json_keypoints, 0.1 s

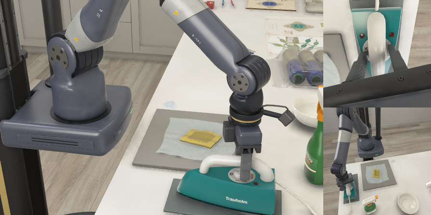R 506 -199 99, 1 0 -100, 26 -97 0, 43. Camera 527 -1145 747, -18 86 -47, 98 20 -1
{"arm": {"points": [505.5, -199.9, 219.2, 498.1, -168.7, 99.3, 514.4, -230.0, 99.2]}}

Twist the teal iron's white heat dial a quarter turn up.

{"arm": {"points": [505.3, -199.6, 214.1, 498.1, -168.5, 94.1, 514.4, -229.9, 94.1]}}
